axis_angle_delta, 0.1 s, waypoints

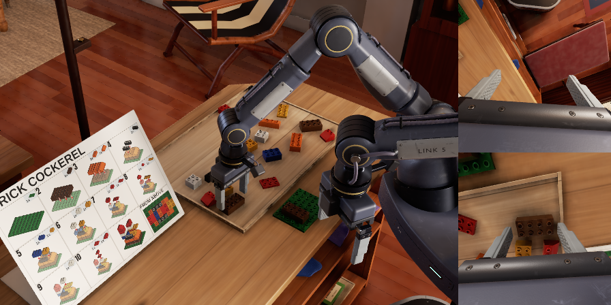R 499 -345 44, 0 0 -100, 91 41 0, 75. L 444 41 269, 0 0 -100, 0 100 0, 110. Base. Camera 929 653 1084, -30 -71 -64, -92 38 1

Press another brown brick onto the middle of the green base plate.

right position: 0.0 0.0 -1.9; rotation: -0.02 0.13 0.99 0.6
left position: 0.0 0.0 0.0; rotation: -0.51 -0.86 0.01 0.1
base: 0.0 0.0 0.0
